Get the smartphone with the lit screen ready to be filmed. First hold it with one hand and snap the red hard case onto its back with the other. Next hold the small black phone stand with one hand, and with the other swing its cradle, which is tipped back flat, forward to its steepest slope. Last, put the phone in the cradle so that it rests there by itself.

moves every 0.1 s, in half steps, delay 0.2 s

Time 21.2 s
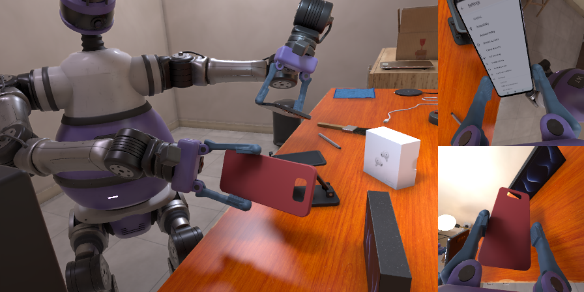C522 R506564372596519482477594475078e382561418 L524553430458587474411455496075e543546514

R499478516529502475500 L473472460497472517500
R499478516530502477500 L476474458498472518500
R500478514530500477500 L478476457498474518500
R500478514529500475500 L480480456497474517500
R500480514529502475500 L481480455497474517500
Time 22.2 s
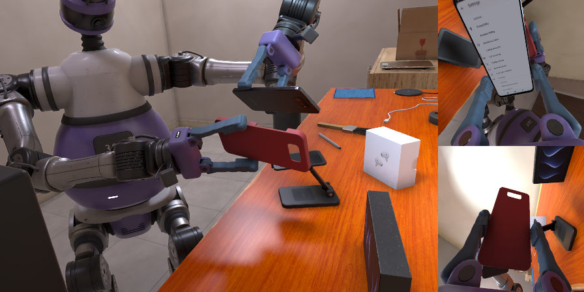C522 R506552380597485481521592532078e382575424 L512540405453570447443429458075e540545503

R501480516527500476500 L483492454496476515500
R506480515523500480500 L483502461498482511500
R510480518514500488500 L485510471499490506500
R506486513507500495500 L491508484499494503500
hold
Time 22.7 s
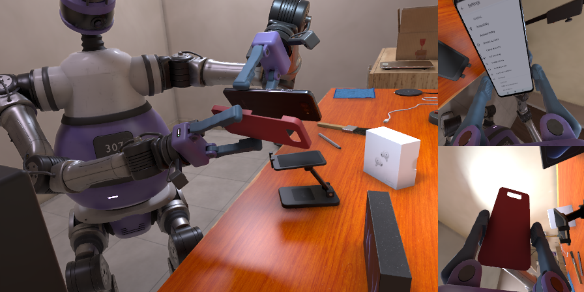C522 R507547384593472475538576553078e386582431 L507539393456563436463422449075e537546497

hold
R501500502500500500500
hold
hold
R502496503 L500498500499500498500
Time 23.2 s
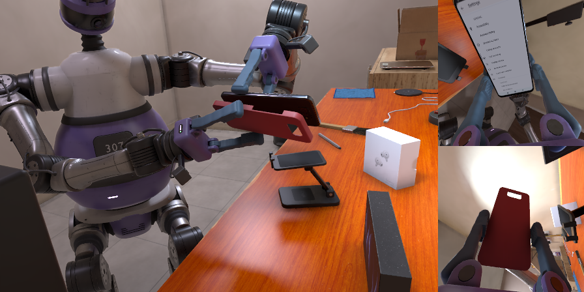C522 R507545385592471474539575554078e386582431 L506540392457562435464422449075e537547496

R506492508501500502500
R507492507
R507494503
R508492494
R508490487
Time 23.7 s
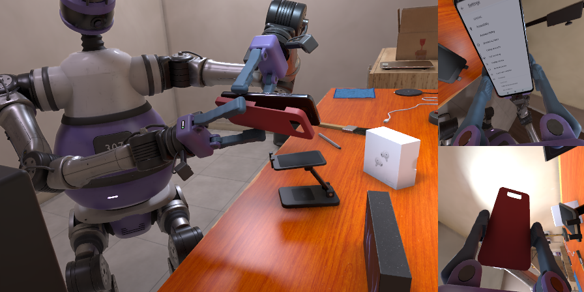C522 R509544386592472474538575555078e385579429 L506540392457562435464422449075e537547496

R507492488496498501500
R504494492493498500500
R504494495493496500500
R505494497494496499500 L496502505
R505496497495494496500
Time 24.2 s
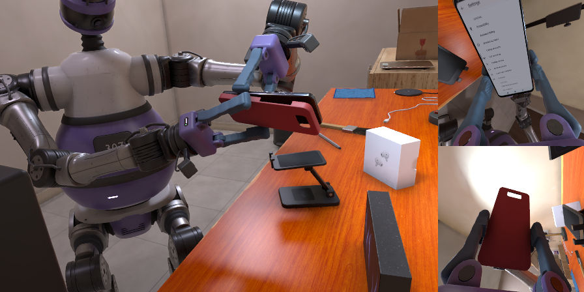C522 R510542385593471478536577553078e390578432 L507540391458562434464422450075e537547496

R504496499495494493500
R503498501497496495500
R498500501
R498500501
hold
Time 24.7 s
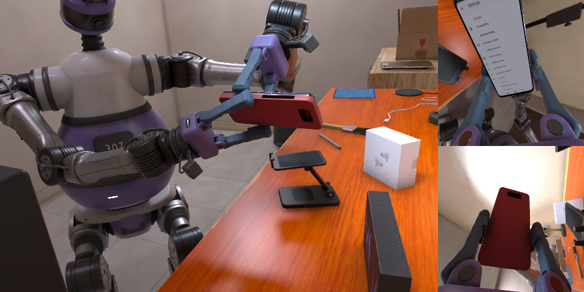C522 R511542386593467485535578552078e394578436 L507540391458562434464422449075e537547496

hold
Re495500496 L498500501501500502510
L500500500501500502507
hold
R499498503
hold
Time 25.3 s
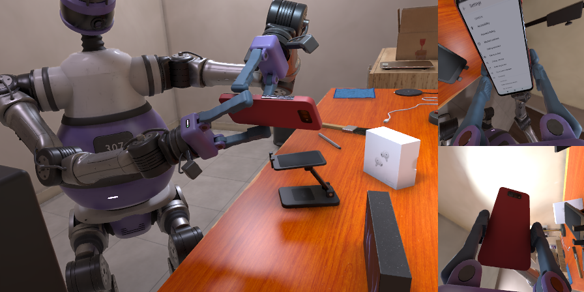C522 R511542385593468484536578551078e393578435 L507540392457562435464422449085e537547496

hold
hold
hold
L506496501500500500476
L514492500
L524492493
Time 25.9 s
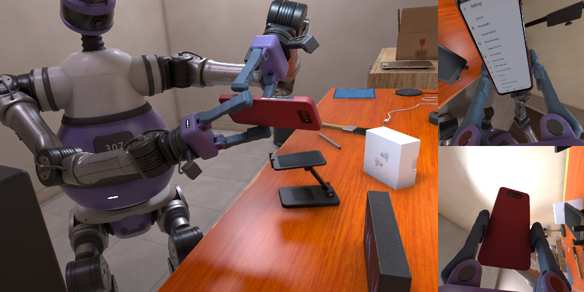C522 R511542386593467484536578551078e393578435 L507540392457562435464422449082e537547496

L526498485502498499500
L518500488
L505500497500500500500
L500498500
hold
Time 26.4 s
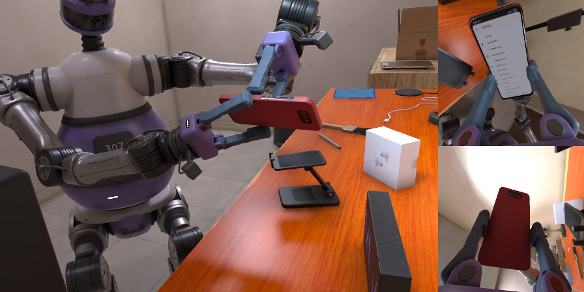C522 R511542386593467484536578551078e393578435 L512539389458563435464422448058e536546494

hold
R502494503 L499500498
R505492507e496494491 L498502497
R506488513 L497504495
R510484518 L494506495
R513478523 L493510493
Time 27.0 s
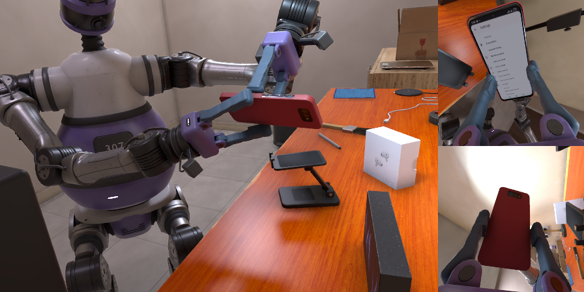C522 R511542386593468484536578551078e392578434 L512539389458563435464422448058e536546494

R516476528 L490514490
R516474530 L487516487
R517472532
R517472532498494497500 L485518486
hold
